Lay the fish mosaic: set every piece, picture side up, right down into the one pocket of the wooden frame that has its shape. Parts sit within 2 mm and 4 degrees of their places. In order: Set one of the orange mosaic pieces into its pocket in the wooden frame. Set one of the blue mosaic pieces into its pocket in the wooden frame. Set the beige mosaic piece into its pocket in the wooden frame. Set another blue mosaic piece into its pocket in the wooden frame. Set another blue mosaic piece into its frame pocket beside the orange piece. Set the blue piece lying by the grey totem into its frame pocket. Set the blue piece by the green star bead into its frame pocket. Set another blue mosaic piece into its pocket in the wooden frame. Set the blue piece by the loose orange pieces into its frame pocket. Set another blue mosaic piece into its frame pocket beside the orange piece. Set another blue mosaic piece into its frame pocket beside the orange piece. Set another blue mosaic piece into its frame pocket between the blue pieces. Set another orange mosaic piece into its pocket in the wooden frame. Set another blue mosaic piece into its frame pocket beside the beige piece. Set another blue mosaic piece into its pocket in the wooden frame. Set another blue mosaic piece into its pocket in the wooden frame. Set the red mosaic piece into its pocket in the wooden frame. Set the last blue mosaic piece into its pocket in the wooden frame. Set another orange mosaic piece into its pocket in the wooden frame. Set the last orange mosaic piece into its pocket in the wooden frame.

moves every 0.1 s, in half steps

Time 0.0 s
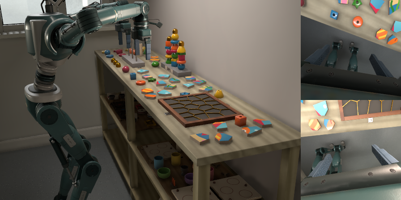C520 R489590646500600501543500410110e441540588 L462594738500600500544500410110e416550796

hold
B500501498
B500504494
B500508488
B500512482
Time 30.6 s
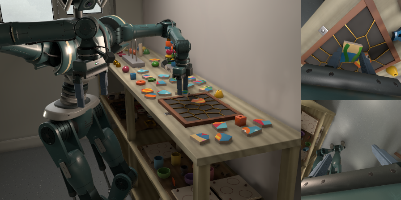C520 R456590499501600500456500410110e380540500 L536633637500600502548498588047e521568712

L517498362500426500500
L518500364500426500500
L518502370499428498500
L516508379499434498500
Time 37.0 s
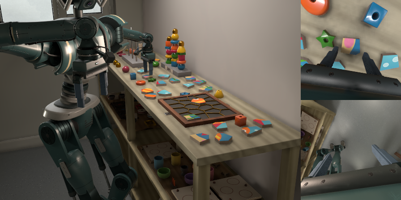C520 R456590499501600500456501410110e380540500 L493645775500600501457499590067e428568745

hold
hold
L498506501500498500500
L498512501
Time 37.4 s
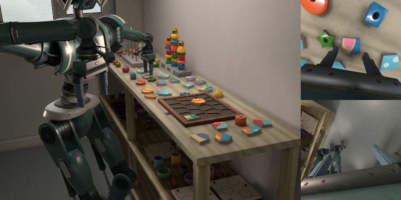C520 R456590499501600500456500410110e380540500 L493645775500600501456499590067e428568745

L501520502
L500522500
L500518500
L500512500
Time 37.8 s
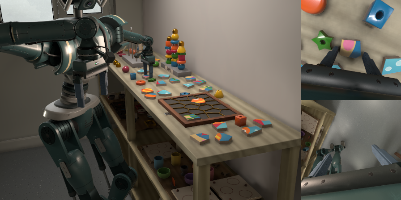C520 R456590499501600500456500410110e380540500 L493649775500600501456499590067e429569745

hold
hold
hold
L500500500500500500487
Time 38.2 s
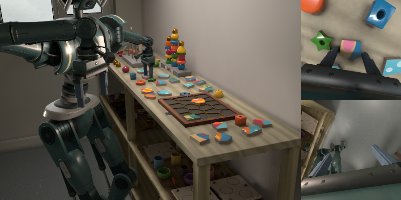C520 R456590499501600500456500410110e380540500 L493650775500600501456499590067e429569745

hold
hold
hold
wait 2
L500484500e497498500
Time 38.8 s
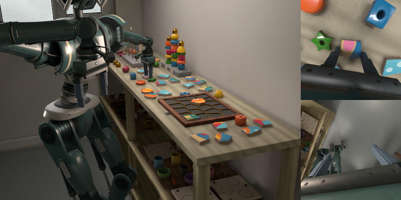C520 R456590499501600500456500410110e380540500 L493650775500600501456499590057e429569745

L498464501e489492496
L497436500500502500500e486478496
Re500496500 L499416493500506500500e486466496
L510424460500514500500e484468493
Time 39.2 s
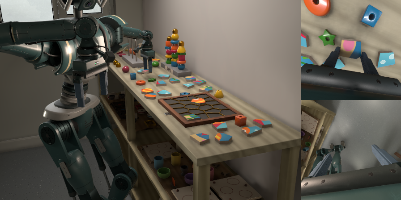C520 R456590499501600500456500410110e380540500 L492638775500600501458499591057e426565744

L522444424500524500500e490476495
L529472395500532500500e495482497
L533492381500534500500e507492502
L533500372498534501500e519496507
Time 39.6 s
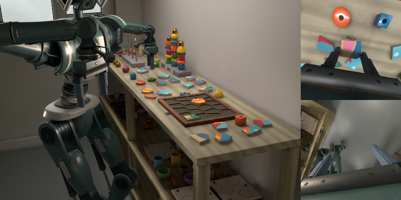C520 R456590499501600500456500410110e380540500 L498631755500600501477499597057e425561744

L535500371498534501500e532500513
L535500371500536500500e547502515
L536500372500536500500e561504519
L535500374498534501500e573506522
